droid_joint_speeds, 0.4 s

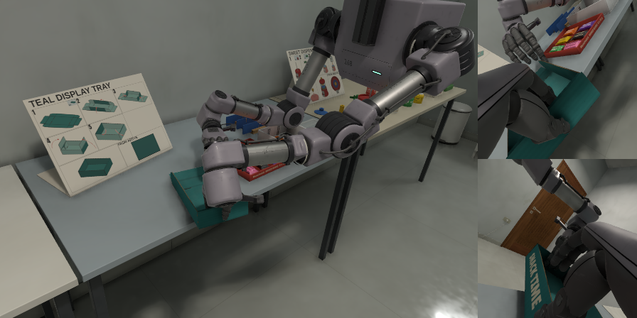R joints 16 2 95 76 -83 -67, 514 -51 849, 14 63 -77, 17 75 64, 61, tips 14 -3 124, 23 73 125, 5 74 125, -13 73 122, -34 74 109. L joints 53 -2 40 46 -106 -99, 581 117 816, -9 -17 -98, 33 92 -19, 2, tips 16 -35 125, 21 -53 125, 5 -50 123, -11 -46 119, -29 -50 109. Torso joints 408. Base. Camera 882 762 1378, -40 -77 -49, -90 43 6

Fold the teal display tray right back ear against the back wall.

[-0.03, -0.07, 0.05, 0.00, -0.14, -0.03, 0.84, 0.004, 0.042, -0.013, 0.000, 0.000, 0.000, 0.000, 0.000, 0.000, 0.000, 0.000, 0.000, 0.000, 0.000, 0.000, 0.00, 0.00, 0.00, 0.00, 0.00, 0.00, 1.00, 0.005, -0.006, -0.006, -0.001, -0.005, 0.005, 0.000, 0.008, -0.006, 0.000, 0.000, 0.001, 0.000, 0.000, 0.000, 0.000, 0.000, 0.000, 0.000]
